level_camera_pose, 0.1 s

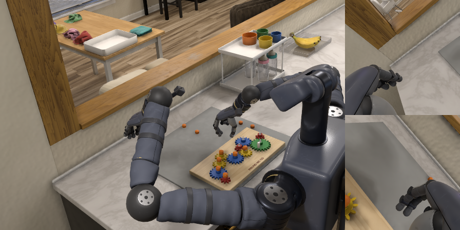R 128 1023 1494, 0 100 0, -91 0 42, 34, tips 15 23 124, 24 72 125, 6 71 125, -10 41 66, -21 39 59. L -159 790 1159, 0 100 0, 72 0 -69, 96, tips 15 12 123, 21 -106 124, 4 -106 125, -13 -107 122, -28 -104 102. Base. Camera 1109, -5 52 85, 100 10 0
R532756623500600500409500542034t500500500i500500500m500500500r500500500l500500500 L460697540500600500572500431096t500500500i500500500m500500500r500500500l500500500 B500500500

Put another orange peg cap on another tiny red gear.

R523759634499600500416500554034r500499500l500500499
